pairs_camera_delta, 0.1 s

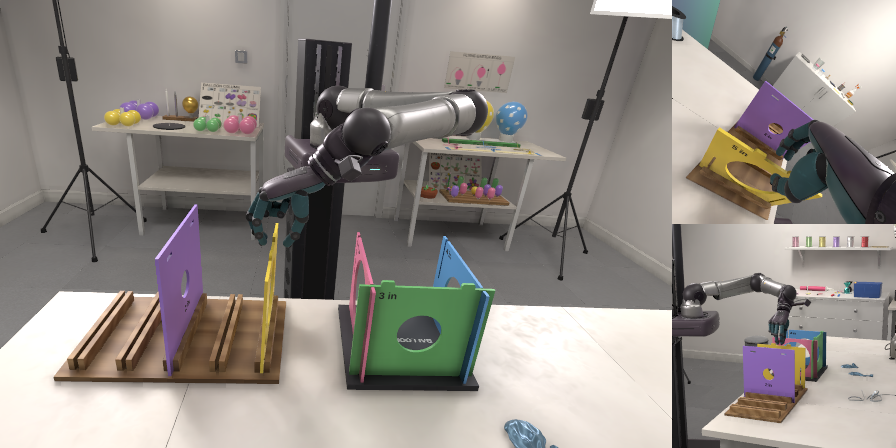R -105 24 692, -22 90 38, -97 -17 -14, 27, tips 15 25 124, 24 67 125, 6 68 125, -10 40 65, -21 39 60. Base. Camera 1283, 8 -91 -40

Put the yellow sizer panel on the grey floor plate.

position x=-5 y=+19 z=+8 rotation rx=-0.2 ry=+0.0 rz=-0.2 grip=-6 thumb thumb_x=+0 thumb_y=+3 thumb_z=+0 index index_x=+0 index_y=-5 index_z=+0 middle middle_x=+0 middle_y=-4 middle_z=+0 ring ring_x=+0 ring_y=+0 ring_z=+0 little little_x=+0 little_y=+0 little_z=+0
